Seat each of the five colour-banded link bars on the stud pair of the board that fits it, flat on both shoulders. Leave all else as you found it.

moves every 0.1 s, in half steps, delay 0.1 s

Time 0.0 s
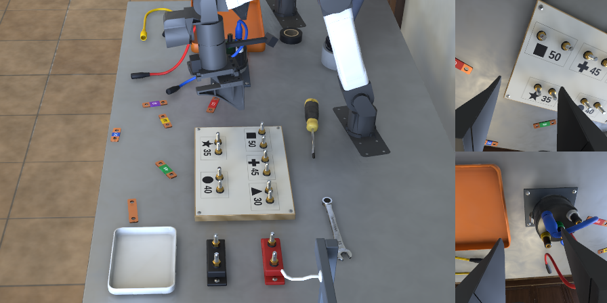C538 R506721681498600498522499403075 L504733598501600500523500403075

hold
L492500505500500502460
L470504518498500504460
L447506532497500508481
L426510548497500510500
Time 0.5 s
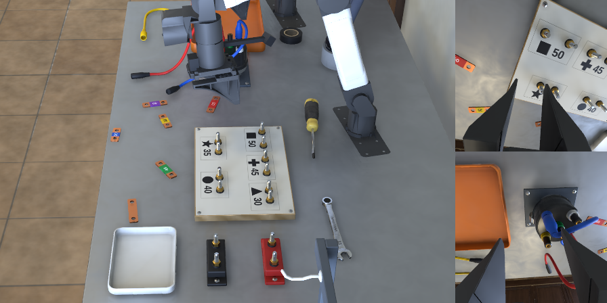C538 R506721681498600498522499402075 L500733601498600500523500403033

L415512557499498512500
L410514563499498512500
L408516564499498512500
L406518566499498512500
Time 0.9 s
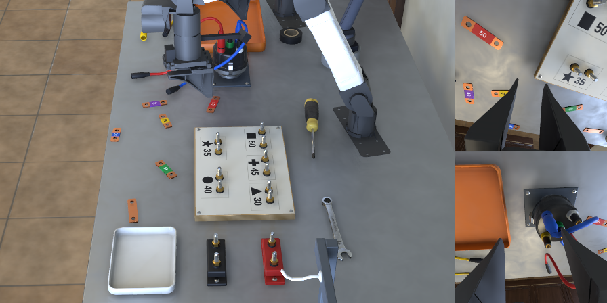C538 R506721681498600498522499402075 L485735612491600499524502403033

L408518566501498512500
L414520563501498510500
L425524558501498508500
L436532549499500508500
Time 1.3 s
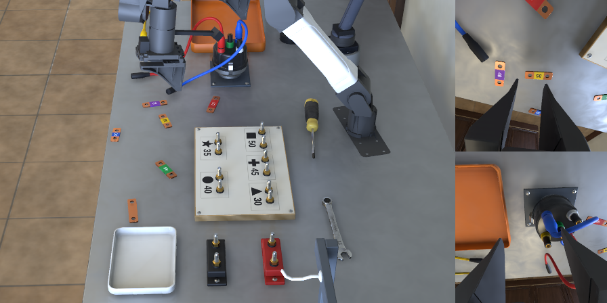C538 R506721681498600498522499402075 L467738624481598501525506403033

L448544542499500506500
L465556533502500502500
L474558526502498502500
L482546519
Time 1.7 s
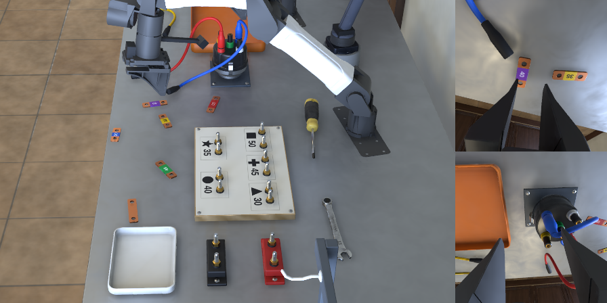C538 R506721681498600498522499402075 L457748632476597502525508404033

L487530511
L498524504
L502522502
hold
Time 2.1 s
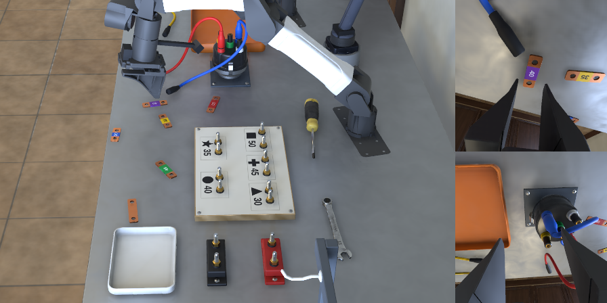C538 R506721681498600498522499402075 L455749634474596502525509404033

hold
L496506498502500502500
L493506493503500506500
L498528500502502502500
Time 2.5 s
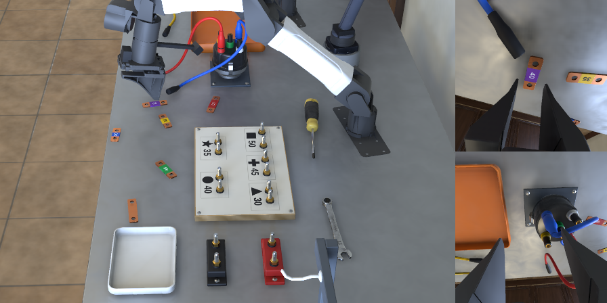C538 R506721681498600498522499402075 L454751633473596503525510404033

L504544502498500498500
L500538502
L498530500500500500500
L498530500
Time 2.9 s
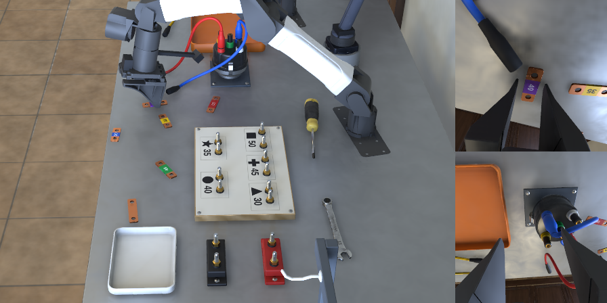C538 R506721681498600498522499402075 L455756633474597503525509404033

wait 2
L498530502498500500467
hold
L498530500
hold
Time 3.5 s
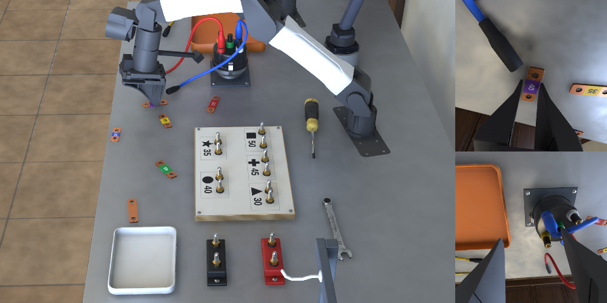C538 R506721681498600498522499402075 L455756634473596503525510404017

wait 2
L497492492500496502500
L496454480500492504500
L507428468500486504500
L512412457500478504500
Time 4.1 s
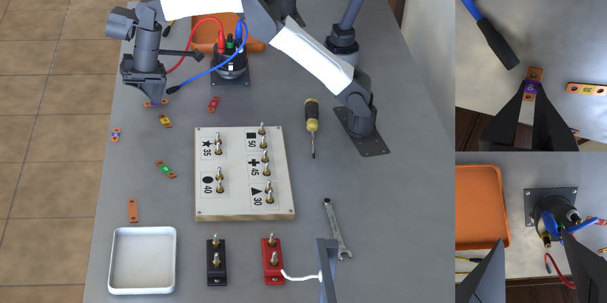C538 R506721681498600498522499402075 L456754631475597502528509404017

L512412453501476506500
L510426457501478506500
L504450472499486506500
hold
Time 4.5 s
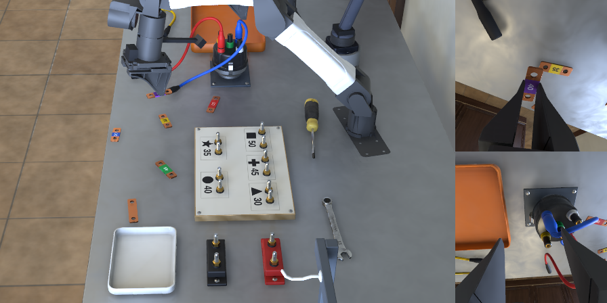C538 R506721681498600498522499402075 L459742623475597499541510409017

hold
hold
L506484482500490504500
L513482465500482502500
L523482448500474502500
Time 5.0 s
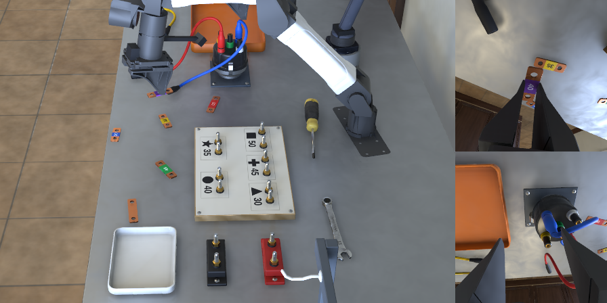C538 R506721681498600498522499402075 L460740620475597497546509412017

L528486434500468502500
L533488424500464502500
L533490419502462502500
L535490417502460502500
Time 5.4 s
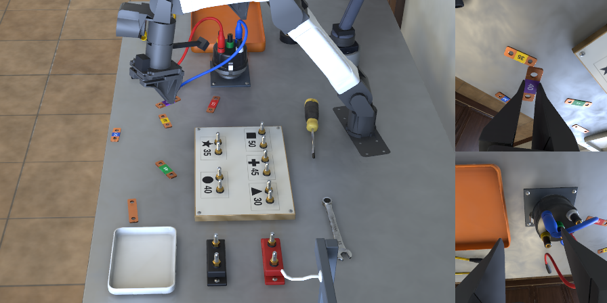C538 R506721681498600498522499402075 L466740608477597493563509423017

L537492415500460502500
L539492415500460504500
L539494417500460504500
L539494415500460502500
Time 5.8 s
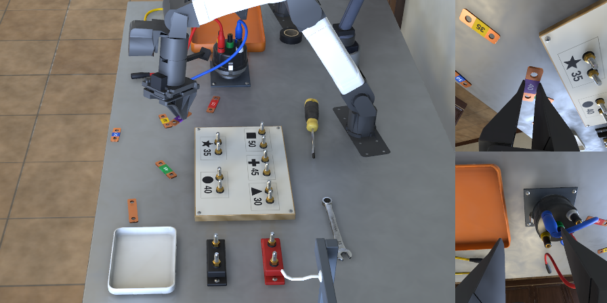C538 R506721681498600498522499402075 L475740589481597487583509445017

L537494415500460502500
L539492415500460502500
L545490418500460502500
L545488418498462502500
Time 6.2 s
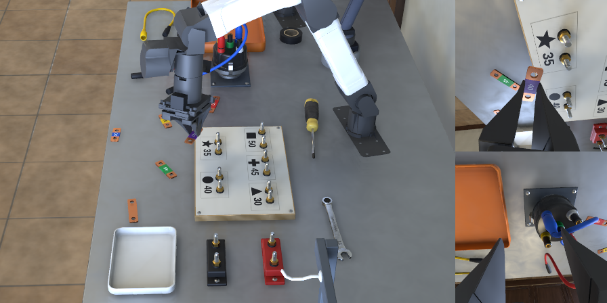C538 R506721681498600498522499402075 L481740575485598484593509466017

L543490417498460500500
L539494421500462500500
L535498425500464500500
L526502434498470500500
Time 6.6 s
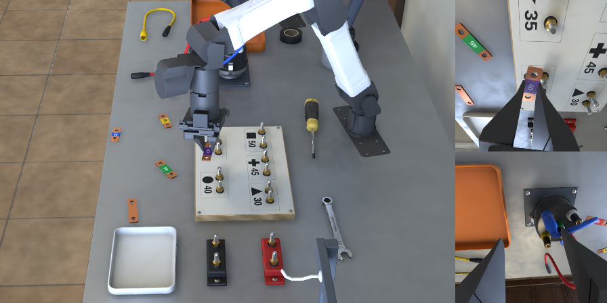C538 R506721681498600498522499402075 L490740557491598481599508493017

L519506445498474500500
L517518463500482500500
L514526481502490498500
L511526493
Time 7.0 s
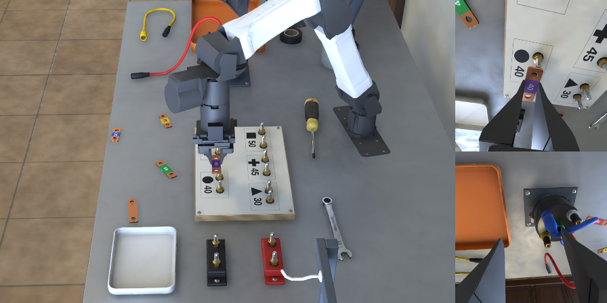C538 R506721681498600498522499402075 L493742550492598479600509505017

L506516499502496498500
hold
hold
L507502493498500500500
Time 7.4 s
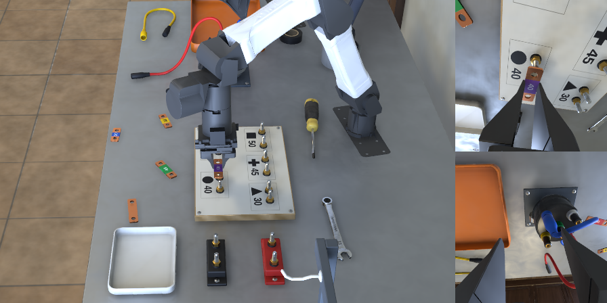C538 R506721681498600498522498402075 L494743550493598480599508506017

L511500489496500502500
L509508493
L504512500500500500500
L500506500
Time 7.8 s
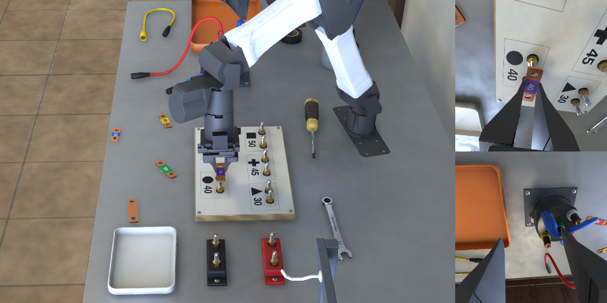C538 R506721681498600498522498402075 L495745549494598479600508505017

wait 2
L498490498498500502500
L496482498498500504500
L492484495497502506500
L486488497
L488488495497502506500
hold
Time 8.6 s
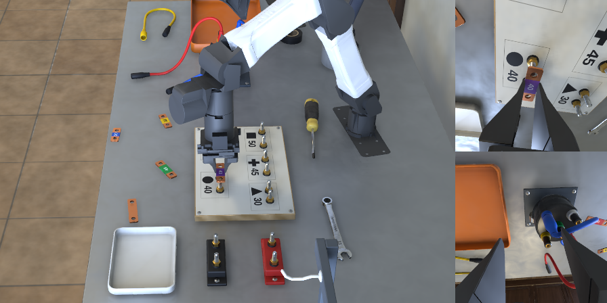C538 R506721681498600498522498402075 L495745549493598480600509505017

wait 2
L494484497497500506500
L496480498
L496488500498498504500
L498500500500496500500
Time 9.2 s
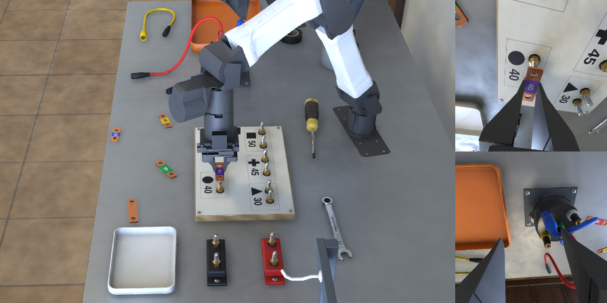C538 R506721681498600498522498402075 L495744549492597479599509505017

L500502498
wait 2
L500500498
L500502496498500498500
L500506498500500498500
L500510498502500498500
L498516502502500496500
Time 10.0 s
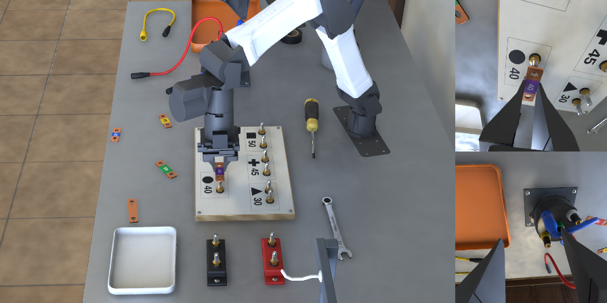C538 R506721681498600498522498402075 L495744549492597479599509506017

L500518502502500496500
L500512500502500496500
hold
L500506500
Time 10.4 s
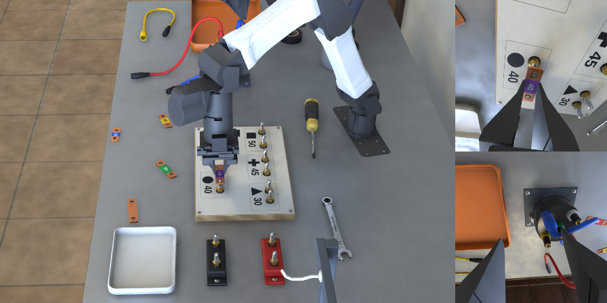C538 R506721681498600498522498402075 L495746549494598480600507506017

hold
L500506500
L498508500496502504500
L496512500491504507500
L500524500494502505500
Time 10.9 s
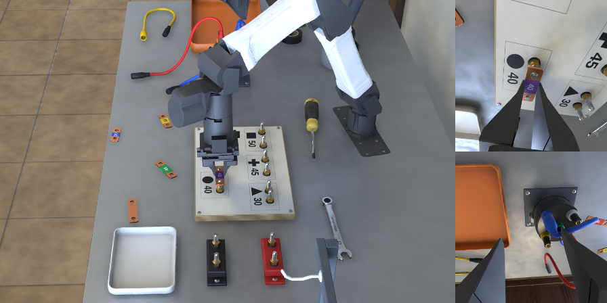C538 R506721681498600498522498402075 L494747549493598479599509506017

L502526498498500502500
L502516498500500500500
hold
hold
L500514500500500500516
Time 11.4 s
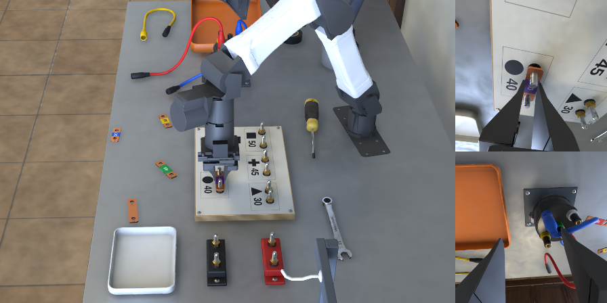C538 R506721681498600498522498402075 L495750549492597478599510505017

hold
hold
hold
L502512502
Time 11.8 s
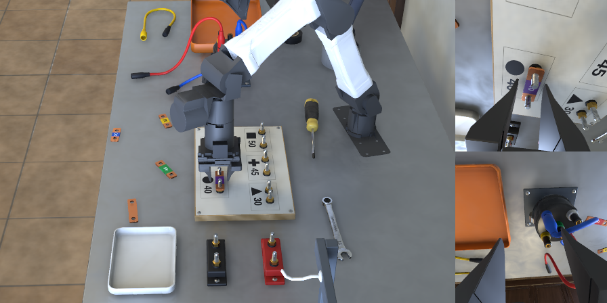C538 R506721681498600498522498402075 L495750549491597478599510505033

hold
hold
hold
L494476503500500502500
L487446507501496506500
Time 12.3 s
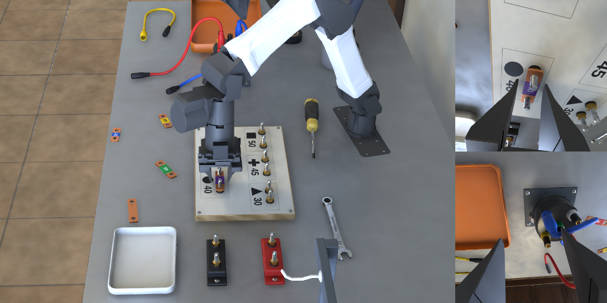C538 R506721681498600498522498402075 L495750549492597478599510505033

L479438510505490506500
L469446515509484507500
L454460524511478507500
L441478531514476505500
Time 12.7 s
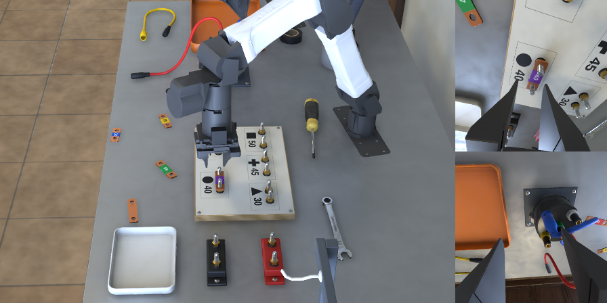C538 R506721681498600498522498402075 L489740552490598482598513516033

L430498540518472504500
L426508546520470502500
L430512546520470502500
L438516541518474502500
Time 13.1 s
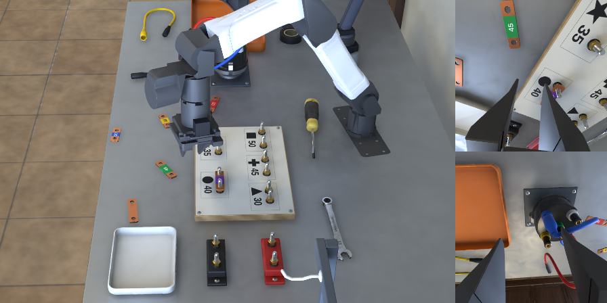C538 R506721681498600498522498402075 L477740559489599490593513534033

L449532534516474499500
L458552526516474497500
L468558523514478497500
L474550518512482499500
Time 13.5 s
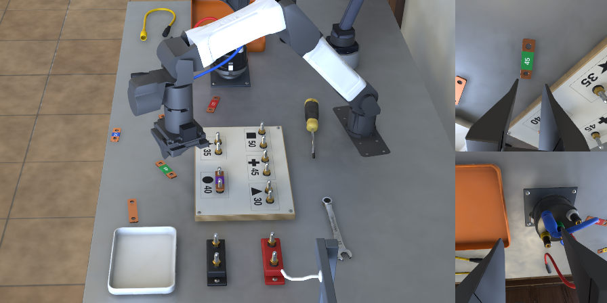C538 R506721681498600498522498402075 L467748565490600500584508553033

L483540513508488499500
L493538511506492499500
L499530510
hold
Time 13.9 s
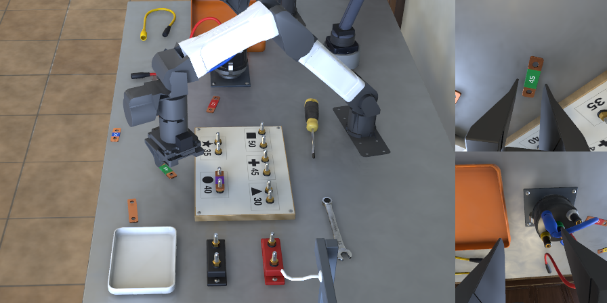C538 R506721681498600498522498402075 L465752567489599502581508559033

hold
L504526500
L506536495
L504538500502500496500
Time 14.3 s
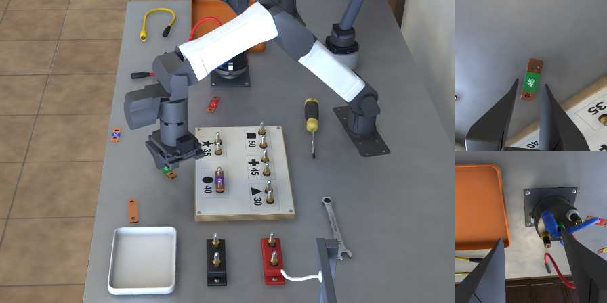C538 R506721681498600498522498402075 L465755566490599502581507559033

L502532500
L502524498
hold
L502524500
hold
L502524498502500498467
L502524500
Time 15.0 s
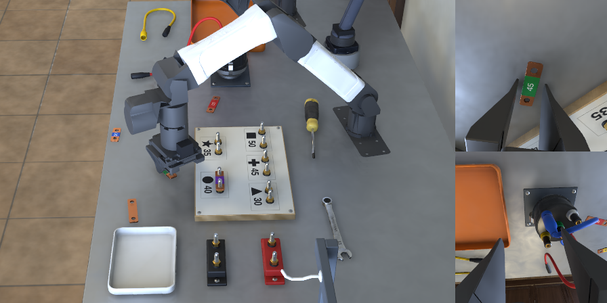C538 R506721681498600498522498402075 L465756566490599502581507559033

hold
L504526500500498496500
hold
L504526498
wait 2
L504490494498500500500
L511458489496502502500
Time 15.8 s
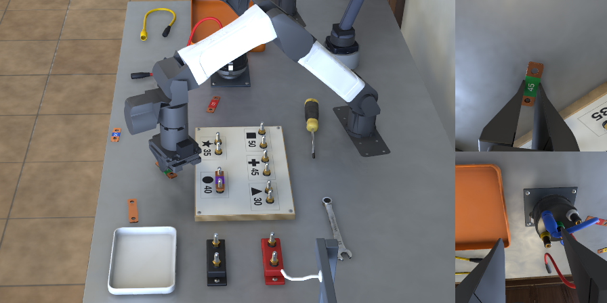C538 R506721681498600498522498402075 L465756566489599502581507559017

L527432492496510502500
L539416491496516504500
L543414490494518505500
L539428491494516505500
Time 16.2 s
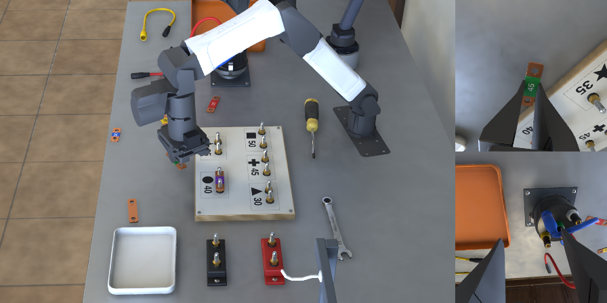C538 R506721681498600498522498402075 L472747565492600503585505552017

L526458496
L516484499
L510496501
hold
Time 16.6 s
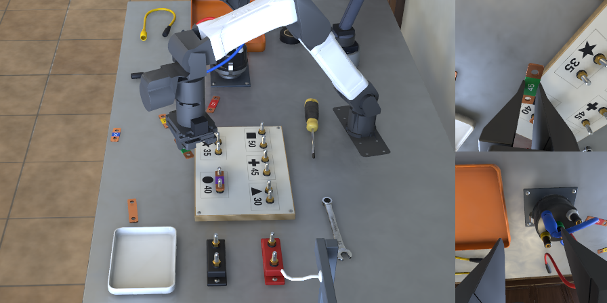C538 R506721681498600498522498402075 L476741565491600501588508547017

L506490499498502502500
L525486492496506504500
L547484488492512503500
L575486488488520503500
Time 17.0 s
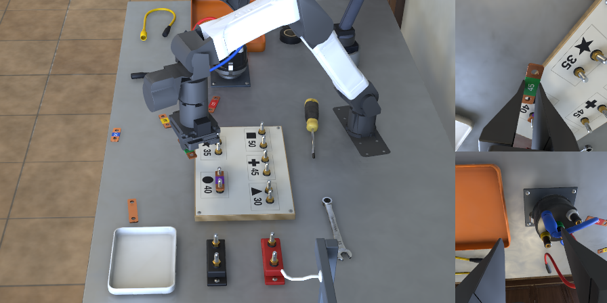C538 R506721681498600498522498402075 L480740564490600500590509544017

L595492494484526503500
L609496495484528501500
L611498495484530501500
L609502497484530499500
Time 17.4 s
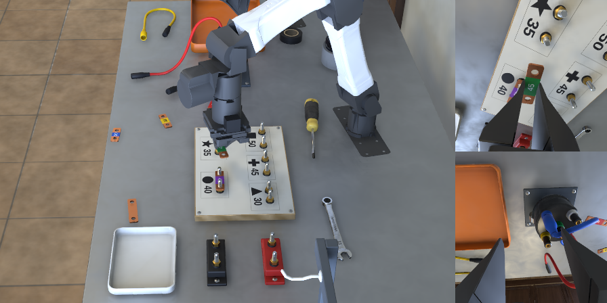C538 R506721681498600498522498402075 L498739563490599494595512528017

L598504500486528499500
L580506499488522497500
L562508497488518499500
L540514497492512499500
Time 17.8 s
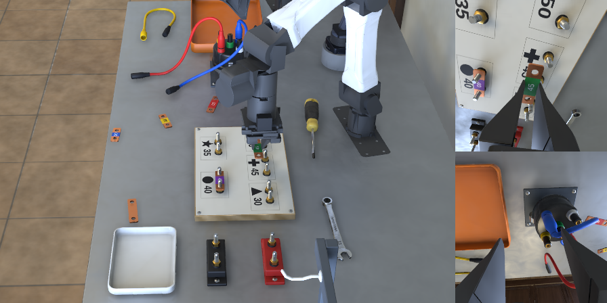C538 R506721681498600498522498402075 L516740563490599488599511509017

L522518498494506499500
L508512495
hold
L502498496
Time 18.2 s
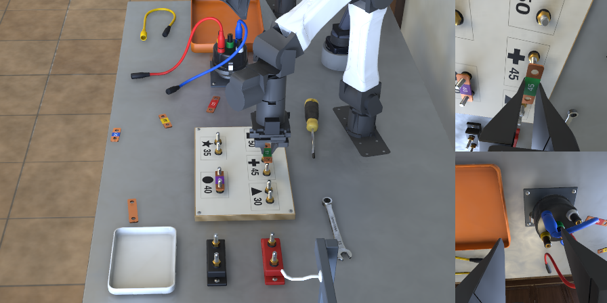C538 R506721681498600498522498402075 L520743563490599486599510505017

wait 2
L496502498500500502500
L492508497502502500500
L496512500504500498500
L500512498504500496500
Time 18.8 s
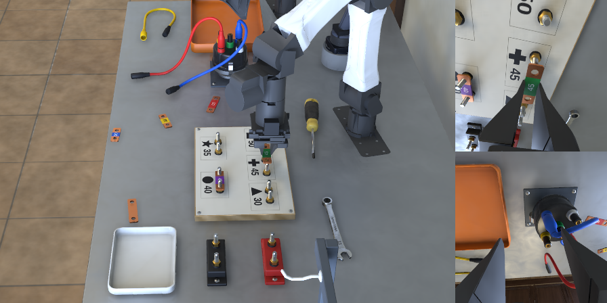C538 R506721681498600498522498402075 L519744563490599487599510504017

L498512500504500496500
L498512500504500496500
L498508500
L498502500502500498500
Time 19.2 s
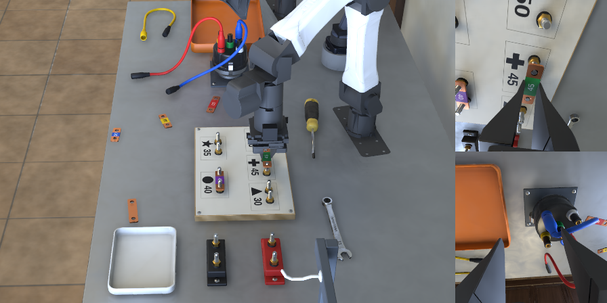C538 R506721681498600498522498402075 L519747563493599489600508505017

hold
hold
L498506498496500506500
L496514498493500509500
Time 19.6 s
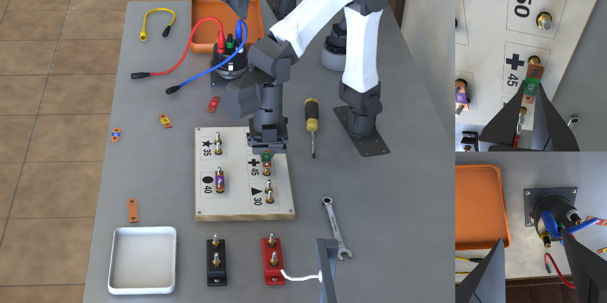C538 R506721681498600498522498402075 L519747563493599489600508505017

L498522500
L498522498498500502500
L498514498
hold
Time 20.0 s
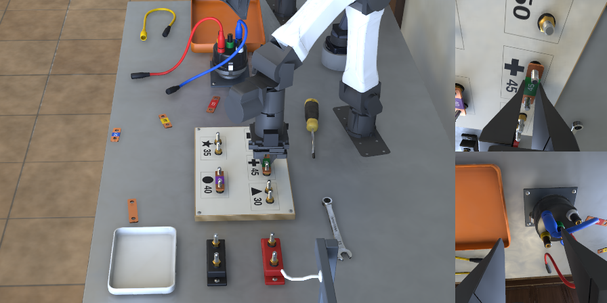C538 R506721681498600498522498402075 L519750563490599487599510504017

hold
L498508498500500500516
hold
hold
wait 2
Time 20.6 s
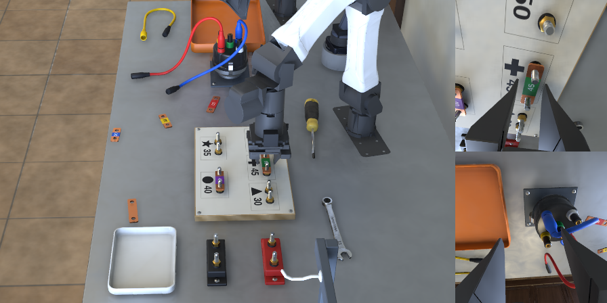C538 R506721681498600498522498402075 L519750563490599487599510504033

L500508500
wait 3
L494476501500504502500
L486448505498508504500
L477436508496516506500
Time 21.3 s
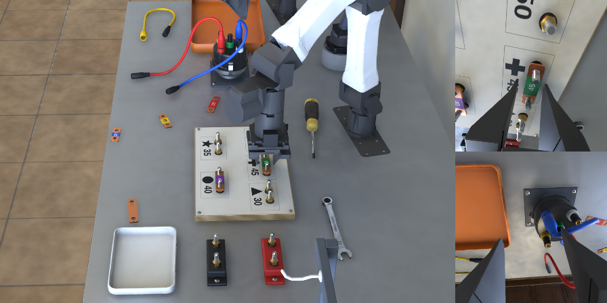C538 R506721681498600498522498402075 L519750563490599487599511504033

L467442511493524507532
L452460518494530505500
L438476525496534506500
L427490528496538506500
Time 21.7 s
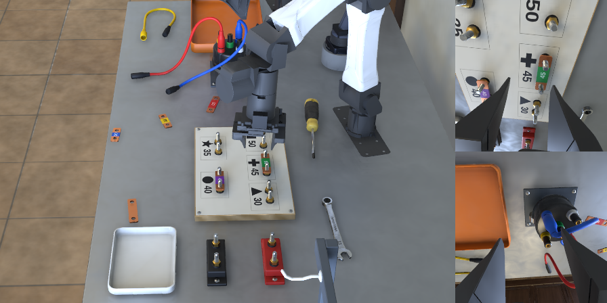C538 R506721681498600498522498402075 L511740566484598486598514487065

L425500532496538504500
L421500535496540504500
L418498539496540506500
L419498535495540508500
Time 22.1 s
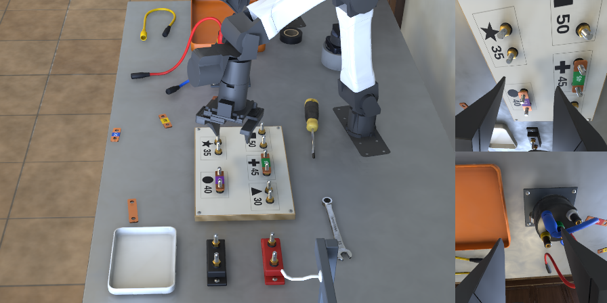C538 R506721681498600498522498402075 L499739572479597487592515465065

L419500531493540507500
L417500531494540505500
L419502535494540505500
L421504535494540505500
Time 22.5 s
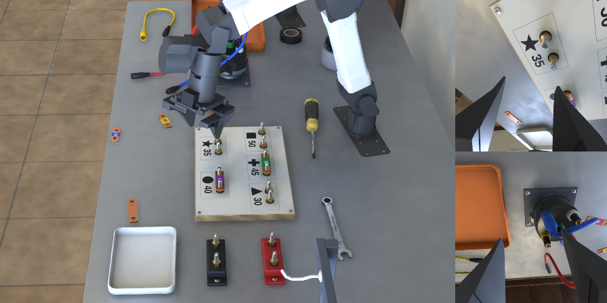C538 R506721681498600498522498402075 L482739579471595490577517439065

L425504538494540503500
L425504538494540503500
L425502538494540503500
L425504538494540505500
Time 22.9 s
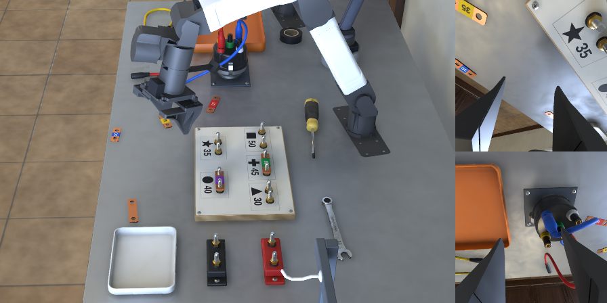C538 R506721681498600498522498402075 L466739586465593493558516420065

L425504538494538505500
L427506538494538503500
L429508536494538503500
L435514535492538503500
